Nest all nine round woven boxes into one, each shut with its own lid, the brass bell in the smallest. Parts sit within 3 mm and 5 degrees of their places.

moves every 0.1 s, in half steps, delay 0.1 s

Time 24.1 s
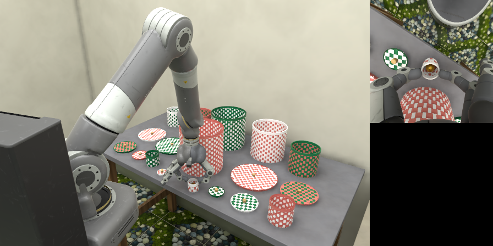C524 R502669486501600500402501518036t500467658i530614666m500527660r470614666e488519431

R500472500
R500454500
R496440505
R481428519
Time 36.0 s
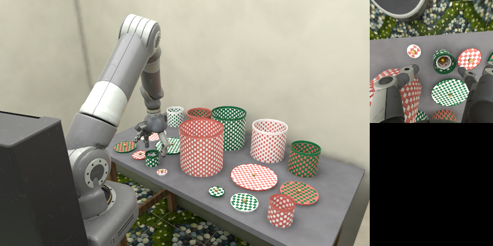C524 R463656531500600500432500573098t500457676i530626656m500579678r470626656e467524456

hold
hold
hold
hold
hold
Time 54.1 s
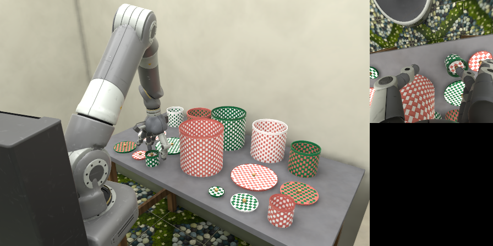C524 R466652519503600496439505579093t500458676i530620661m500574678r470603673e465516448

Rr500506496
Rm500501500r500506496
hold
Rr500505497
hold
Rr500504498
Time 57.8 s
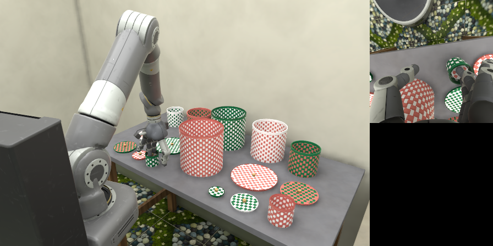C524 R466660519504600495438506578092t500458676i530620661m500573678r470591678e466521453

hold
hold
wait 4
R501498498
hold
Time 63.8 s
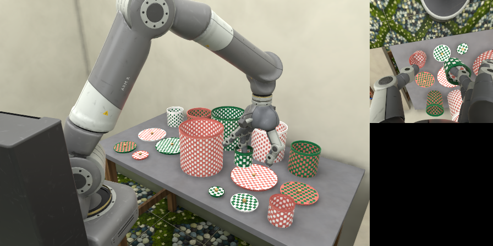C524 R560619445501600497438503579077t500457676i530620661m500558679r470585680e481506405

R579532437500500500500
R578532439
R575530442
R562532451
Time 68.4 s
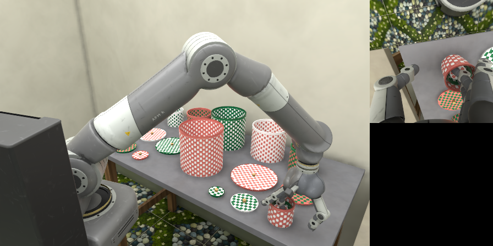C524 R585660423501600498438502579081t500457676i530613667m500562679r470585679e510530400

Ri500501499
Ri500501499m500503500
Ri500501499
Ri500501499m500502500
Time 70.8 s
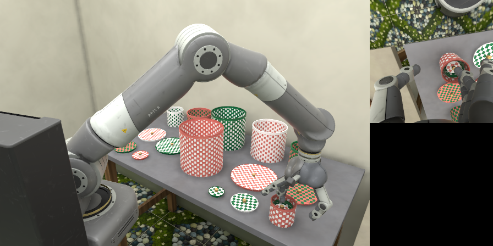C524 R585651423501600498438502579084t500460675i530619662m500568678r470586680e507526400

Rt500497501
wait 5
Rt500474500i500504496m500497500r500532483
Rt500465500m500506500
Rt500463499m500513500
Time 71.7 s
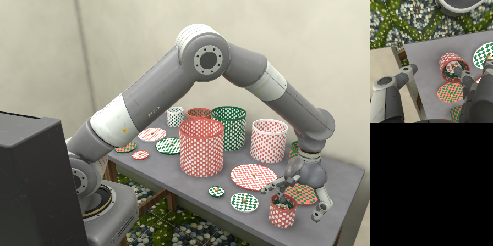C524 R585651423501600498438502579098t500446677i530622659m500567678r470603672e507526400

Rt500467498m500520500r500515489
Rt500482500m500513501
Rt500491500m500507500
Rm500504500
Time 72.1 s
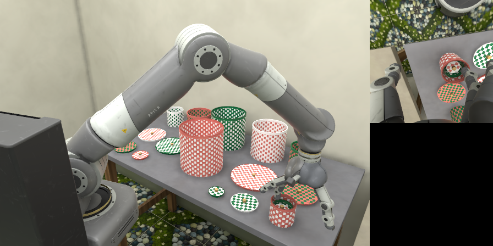C524 R585651423501600498438502579152t500410676i530624657m500587678r470624658e507526400

Rt500497499r500501499
hold
R497490501t500507499m500491500
R497476501t500512500m500488500
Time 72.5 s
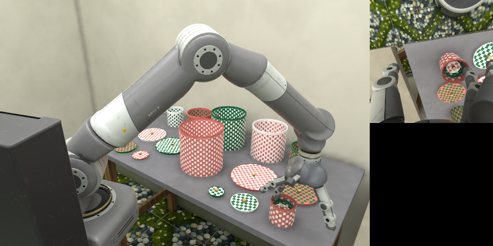C524 R585650423501600498438502579152t500410676i530624657m500588679r470623659e506525400

R488466511500496500500t500511500m500489500
R471462526500492500500t500509499m500490499
R452470544500486500500t500508499m500489499
R437488558499482502500t500507500m500489500
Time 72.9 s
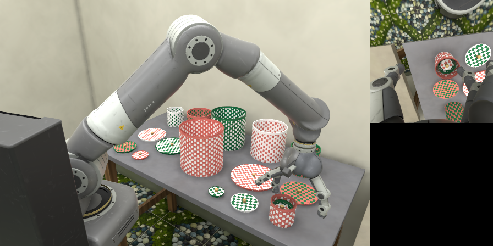C524 R579643429502600498433503574125t500424676i530624657m500572678r470623659e501519401

R429502565499480502500t500506500m500488500e473476512
R428504567500478500500t500507500m500488500
R427504565501478503500t500508500m500488500
R426504567501478503500t500508500m500488500
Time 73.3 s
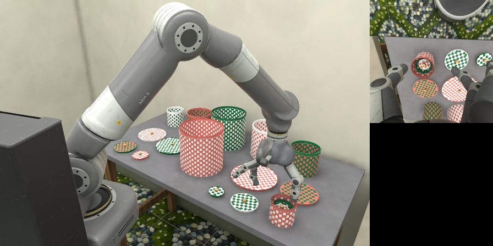C524 R563643443501600498422502562102t500431676i530624657m500557678r470623659e494514405

R428506567501478503500t500509500m500488498
R429508565499480502500t500509500m500488493
R428514567500478500500t500509500m500488487
R429522565502478501500t500510500m500488485
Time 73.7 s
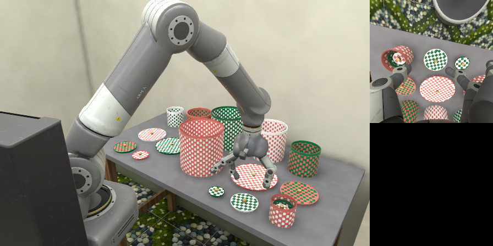C524 R547646459501600499412502548076t500441676i530624657m500540671r470623659e490512410

R429528564501480503500t500510500m500489490
R432532562501480503500t500509498m500490495
R437536558502482501500t500511490m500491498
R444540549500482500500t500512485m500494499
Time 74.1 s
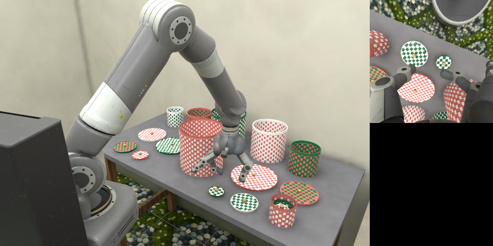C524 R532653472501600500406501534051t500453673i530625657m500527660r470623659e489513418

R458542539499486502500t500511485m500495500
R473544525501492503500t500511490m500497500
R486542512t500508495
R494532504t500506499
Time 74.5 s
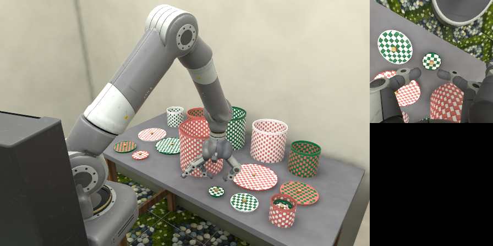C524 R525662479500600499404500527032t500468657i530625657m500523660r470623659e492518424

R499520502t500505500
R500510500t500506501
R500504500t500504500i500499501m500497499r500501499
Ri500500501m500499500r500502498
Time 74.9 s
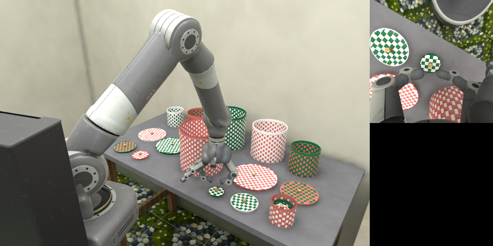C524 R525666479500600500404500527025t500474658i530624657m500522660r470623659e493520426

R500500500t500502499i500499501m500496498r500501499
Rt500501500i500501500m500501500r500503497
hold
hold
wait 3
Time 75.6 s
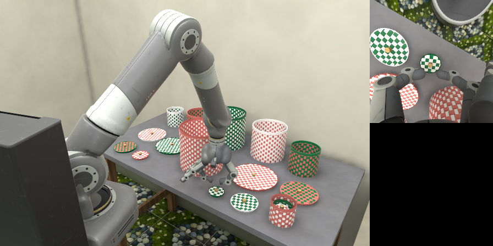C524 R525666479500600500404500527024t500475658i530625657m500522660r470622659e493520425

R500512500
R502524501501500498500
R502526501
R500522500
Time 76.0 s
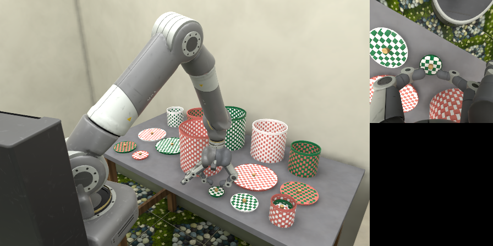C524 R525670479500600500404500527024t500475658i530625657m500522660r470622659e494522427

R500522500
R502522501
R500520500
R498516499
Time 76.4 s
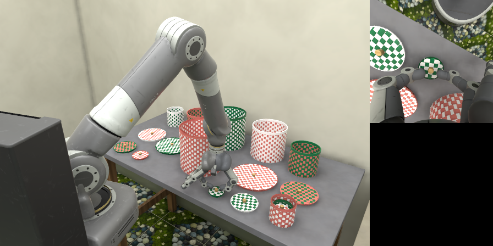C524 R525674479500600500404500527024t500475658i530625657m500522660r470622659e496524429

R500510500
hold
Rm500501501
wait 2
Rt500504501m500497501r500503497
Rt500505501m500496501
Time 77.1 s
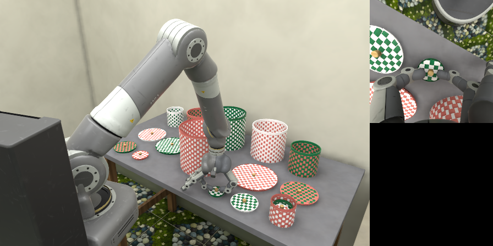C524 R525676479501600500404501527023t500476658i530625657m500522660r470622659e497525430

Rt500505500m500496500
Rt500504500m500495500r500503497
Rt500503500m500495500
Rt500503500
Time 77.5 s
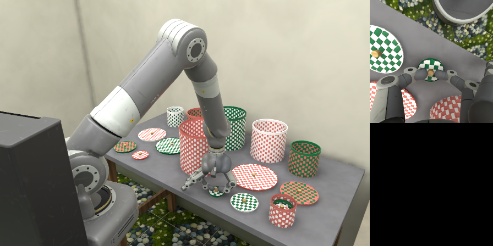C524 R525676479501600500404501527013t500480658i530625657m500516660r470621660e497525430

Rt500498500m500495500
Rt500499500i500498502m500499500r500503497
Ri500496503r500502498
Ri500495504r500501499
Ri500496503
hold
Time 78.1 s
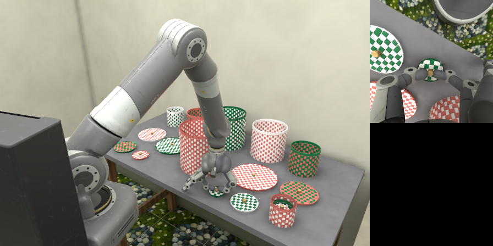C524 R525676479501600500404501527010t500480658i530619661m500514660r470619662e497525430

Ri500498502r500502498
R498498499
R498488499
R500472500t500502500m500499500
R503454499
R508442494500502500500
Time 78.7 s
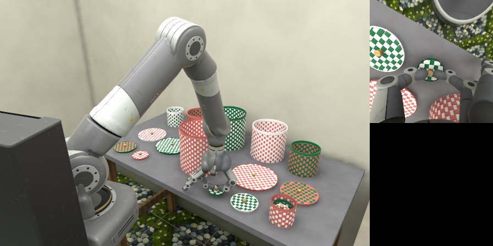C524 R525671479501600500404501527011t500480658i530618662m500514660r470617664e494522427

R530440478500512500500m500498499
R555444461499524502500
R571452447499530502500
R579460443500532500500
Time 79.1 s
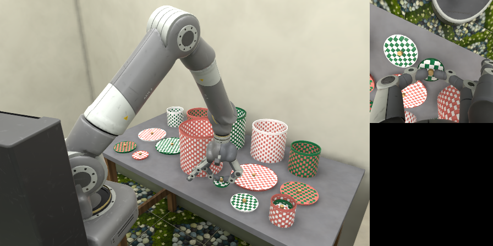C524 R534658473501600500408501539010t500481658i530618662m500515660r470617664e492516419

R580464441500530500500
R580466441500532500500
R580468440500532500500
R580470441500532500500
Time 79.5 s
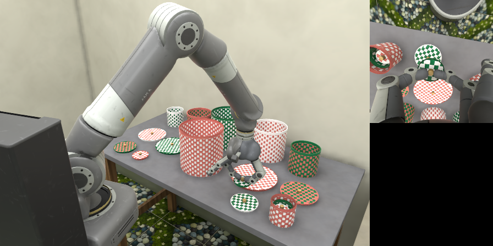C524 R549651461501600500418500558010t500481658i530618662m500515660r470617664e494516413

R580476441498532499500
R580482441498532499500
R571496449500532500500
R557508459500528500500
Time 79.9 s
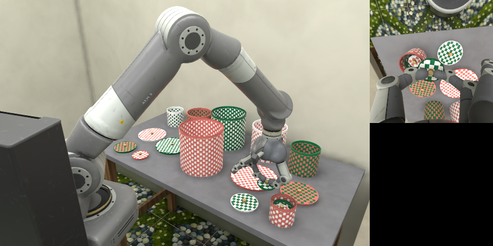C524 R569645446500600500438500578010t500481658i530618662m500514660r470617664e500519407

R539522470498516499500
R522532484
R511540491501502498500
R506540496
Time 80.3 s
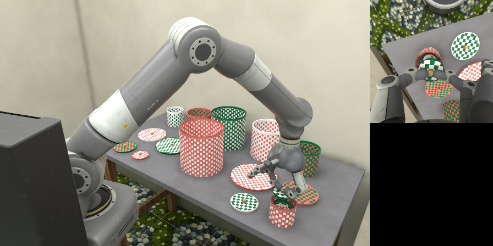C524 R577651441500600500447500585010t500481658i530618662m500514660r470617664e505525407

R501536498
R499526502
R499516502
R500508500
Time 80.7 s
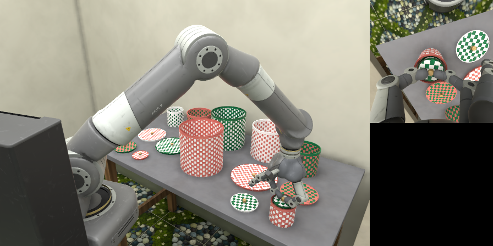C524 R577658441500600500447500585010t500481658i530618662m500514660r470617664e507528408

hold
hold
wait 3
R500502500
R500506500
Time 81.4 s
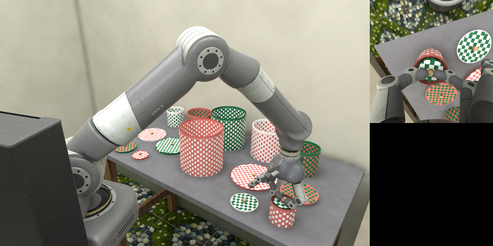C524 R578659440500600500447500585010t500481658i530618662m500514660r470617664e507528408

hold
hold
hold
Rm500499500r500502498
Rt500499500m500499500r500501500
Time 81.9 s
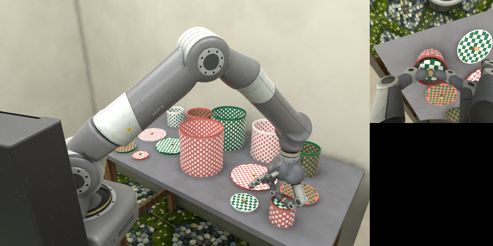C524 R578660440500600500447500585010t500481658i530618662m500515660r470617664e508528408

Rt500498500m500502500
Rr500501499
Rt500498500r500499501
Rt500500499i500502499m500502500r500501499
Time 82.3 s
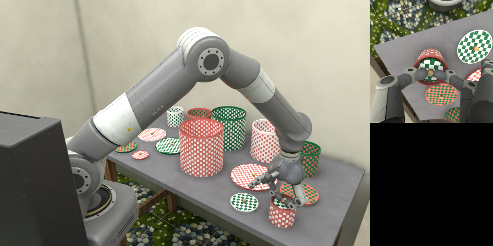C524 R578660440500600500447500585013t500479658i530618662m500516660r470617664e508528408

Rt500501500i500504497r500505496
Rt500501500i500504496r500506495
Ri500503497r500508493
Ri500503497
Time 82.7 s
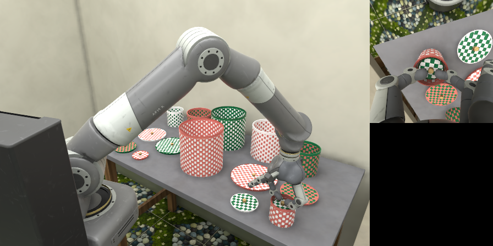C524 R578660440500600500447500585015t500480658i530621660m500518660r470621661e508528408

Rr500503497
Rr500504496
Ri500505496
hold
Ri500503497r500505496
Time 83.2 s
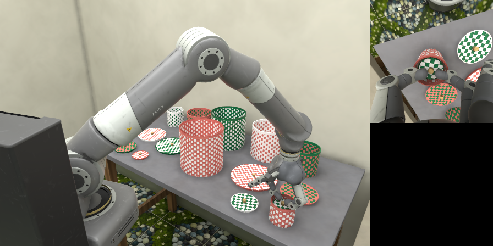C524 R578660440500600500447500585015t500480658i530624658m500518660r470621660e508528408

hold
Rr500502498
hold
hold
R500484500
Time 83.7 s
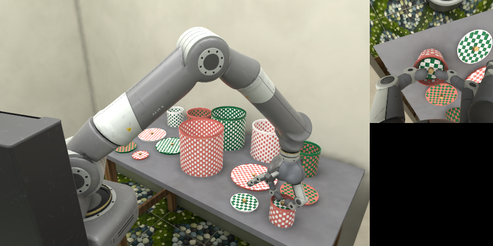C524 R578660440500600500447500585015t500480658i530625657m500518660r470625657e508528408

R500466500
R498444499
R498426499
R500412500
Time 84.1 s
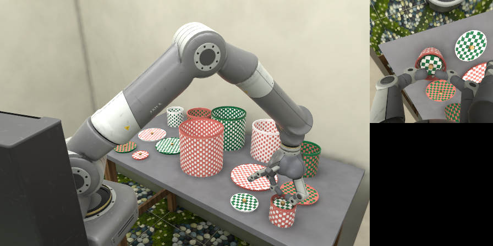C524 R577650441501600500447500585015t500480658i530625656m500518660r470624657e503523406

R500406500
R500412500
R500426500
R500448500
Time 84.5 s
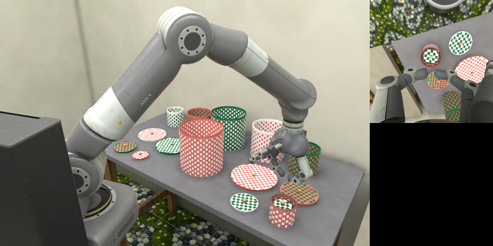C524 R577630441501600500447500585015t500480658i530625656m500518660r470624657e496515405

R502466501
R502482501
hold
hold
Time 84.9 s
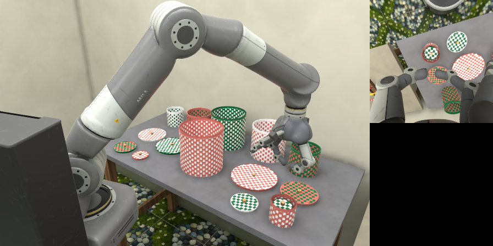C524 R577624441500600500447500585015t500480658i530625656m500518660r470624657e494514405

hold
Rt500490508i500496504m500498503r500489509
Rm500512505r500487511
Rm500513505r500486510
Rt500496504i500499500m500513505r500486509
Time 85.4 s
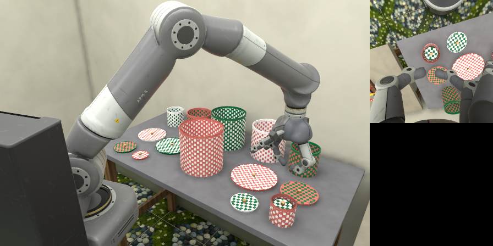C524 R578624441500600500447500585023t500474664i530623659m500519663r470617664e494514405

Rt500498502i500501499m500510503r500488507
Ri500504497m500508503r500487507
Rm500507503r500489505
Ri500503497m500505503r500491504
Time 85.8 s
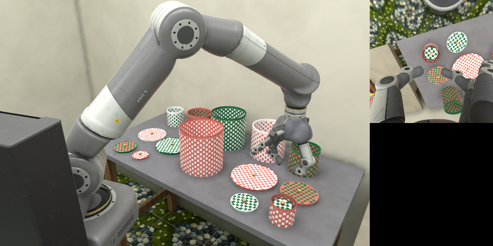C524 R578624441500600500447500585043t500469667i530622660m500536669r470598675e494514405

Ri500498501m500505503r500494502
Rt500499501m500505503
Rt500497502m500505502
Rt500496504m500505503
